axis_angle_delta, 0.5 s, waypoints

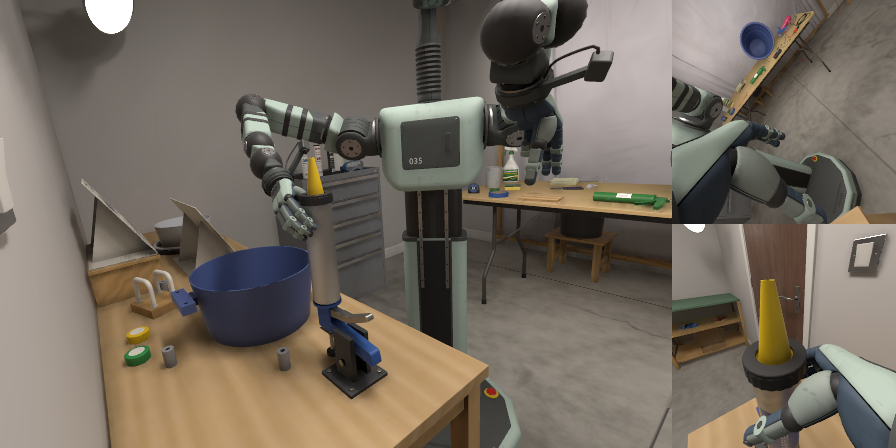R 487 -196 293, 0 77 -64, 100 -1 -2, 79, tips 13 -6 104, 17 85 105, 3 85 106, -10 85 102. L 503 160 359, -1 -1 -100, 87 -49 -1, 81, tips 13 11 103, 20 -89 104, 5 -89 105, -8 -34 56. Base. Camera 1052 17 433, -92 -29 -24, -28 96 -10

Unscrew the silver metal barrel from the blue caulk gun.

right position: 0.1 0.0 -0.2; rotation: -0.02 0.00 -1.00 38.7; gripper: 7.9; thumb: 0.0 0.0 0.0; index: 0.0 0.0 0.0; middle: 0.0 0.1 0.0; ring: 0.0 0.0 0.0
left position: 0.0 0.0 0.0; rotation: 0.52 -0.56 -0.65 0.1; thumb: 0.0 0.0 0.0; index: 0.0 0.0 0.0; middle: 0.0 0.0 0.0; ring: 0.0 0.0 0.1
base: 0.0 0.0 0.0
